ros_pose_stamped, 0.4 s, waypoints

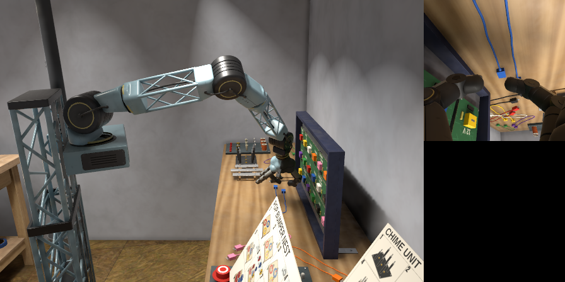R 891 123 79, 23 30 -93, -73 68 4, 30, tips 0 -28 158, 30 124 157, 0 25 160, -30 122 159. Base. Camera 162 -1256 753, 25 93 -28, 96 -27 -5
pose: {position: {x: 0.8907, y: 0.1226, z: 0.0789}, orientation: {x: -0.390, y: 0.901, z: 0.093, w: 0.167}}
gripper: {position: 0.0296}
thumb: {thumb_x: 0.0000, thumb_y: -0.0276, thumb_z: 0.1581}
index: {index_x: 0.0303, index_y: 0.1244, index_z: 0.1573}
middle: {middle_x: 0.0000, middle_y: 0.0253, middle_z: 0.1603}
ring: {ring_x: -0.0303, ring_y: 0.1221, ring_z: 0.1594}
base: {forward: 0.0000, left: 0.0000, turn_left: 0.000}

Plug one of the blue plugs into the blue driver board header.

pose: {position: {x: 0.9144, y: 0.1720, z: 0.0269}, orientation: {x: -0.531, y: 0.818, z: 0.146, w: 0.165}}
gripper: {position: 0.0308}
thumb: {thumb_x: 0.0000, thumb_y: -0.0280, thumb_z: 0.1578}
index: {index_x: 0.0303, index_y: 0.1239, index_z: 0.1578}
middle: {middle_x: 0.0000, middle_y: 0.0249, middle_z: 0.1603}
ring: {ring_x: -0.0303, ring_y: 0.1254, ring_z: 0.1561}
